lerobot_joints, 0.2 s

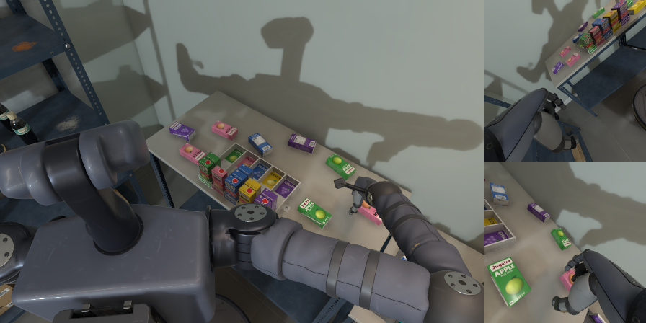R joints 62 130 -89 123 82 -27 26, 273 -564 96, 3 8 -100, 91 -41 0, 38, tips 15 11 124, 15 83 126, 6 44 74, -10 41 66, -21 39 59. L joints 109 99 -100 127 106 -64 -21, 380 338 180, 0 0 -100, -67 74 0, 37, tips 15 -11 124, 15 -83 125, 6 -43 74, -10 -40 66, -22 -39 59. Torso joints 717. Camera -191 -190 877, 64 -4 -77, -8 -100 -1
{"right_j1.pos": 62.2, "right_j2.pos": 130.3, "right_j3.pos": -89.5, "right_j4.pos": 122.8, "right_j5.pos": 81.8, "right_j6.pos": -26.7, "right_j7.pos": 26.3, "right_grip.pos": 39, "right_thumb_x.pos": 14.9, "right_thumb_y.pos": 10.7, "right_thumb_z.pos": 124.2, "right_index_x.pos": 14.6, "right_index_y.pos": 83.2, "right_index_z.pos": 125.6, "right_middle_x.pos": 6.4, "right_middle_y.pos": 43.6, "right_middle_z.pos": 73.7, "right_ring_x.pos": -10.2, "right_ring_y.pos": 40.6, "right_ring_z.pos": 66.0, "right_little_x.pos": -21.4, "right_little_y.pos": 39.4, "right_little_z.pos": 59.1, "left_j1.pos": 109.2, "left_j2.pos": 98.6, "left_j3.pos": -99.6, "left_j4.pos": 126.7, "left_j5.pos": 106.1, "left_j6.pos": -64.2, "left_j7.pos": -21.3, "left_grip.pos": 38, "left_thumb_x.pos": 15.2, "left_thumb_y.pos": -11.2, "left_thumb_z.pos": 124.3, "left_index_x.pos": 14.8, "left_index_y.pos": -82.5, "left_index_z.pos": 125.4, "left_middle_x.pos": 6.5, "left_middle_y.pos": -43.3, "left_middle_z.pos": 73.9, "left_ring_x.pos": -10.1, "left_ring_y.pos": -40.4, "left_ring_z.pos": 65.7, "left_little_x.pos": -21.6, "left_little_y.pos": -39.1, "left_little_z.pos": 59.1, "t1.pos": 716.9}

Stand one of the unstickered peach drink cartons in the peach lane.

{"right_j1.pos": 65.1, "right_j2.pos": 127.5, "right_j3.pos": -92.6, "right_j4.pos": 117.9, "right_j5.pos": 64.2, "right_j6.pos": -32.3, "right_j7.pos": 49.4, "right_grip.pos": 40, "right_thumb_x.pos": 15.0, "right_thumb_y.pos": 11.1, "right_thumb_z.pos": 124.2, "right_index_x.pos": 14.6, "right_index_y.pos": 83.3, "right_index_z.pos": 125.6, "right_middle_x.pos": 6.5, "right_middle_y.pos": 43.8, "right_middle_z.pos": 73.4, "right_ring_x.pos": -10.3, "right_ring_y.pos": 40.7, "right_ring_z.pos": 66.3, "right_little_x.pos": -21.1, "right_little_y.pos": 39.4, "right_little_z.pos": 59.1, "left_j1.pos": 109.2, "left_j2.pos": 98.5, "left_j3.pos": -99.5, "left_j4.pos": 126.7, "left_j5.pos": 106.1, "left_j6.pos": -64.3, "left_j7.pos": -21.1, "left_grip.pos": 38, "left_thumb_x.pos": 15.3, "left_thumb_y.pos": -11.0, "left_thumb_z.pos": 124.3, "left_index_x.pos": 14.9, "left_index_y.pos": -82.7, "left_index_z.pos": 125.4, "left_middle_x.pos": 6.5, "left_middle_y.pos": -44.0, "left_middle_z.pos": 73.4, "left_ring_x.pos": -10.2, "left_ring_y.pos": -41.0, "left_ring_z.pos": 65.2, "left_little_x.pos": -21.3, "left_little_y.pos": -39.2, "left_little_z.pos": 58.5, "t1.pos": 716.4}
